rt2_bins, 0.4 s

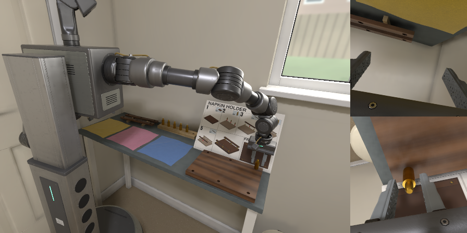R 264 -819 68, 12 -3 -99, 19 98 0, 34. L 424 187 116, 85 -15 -50, 14 99 -6, 110. Base. Camera -560 -684 576, 88 31 -37, 35 -94 3

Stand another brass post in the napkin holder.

0 132 159 158 128 128 128 176 128 128 128 128 128 128 0 128 128 128
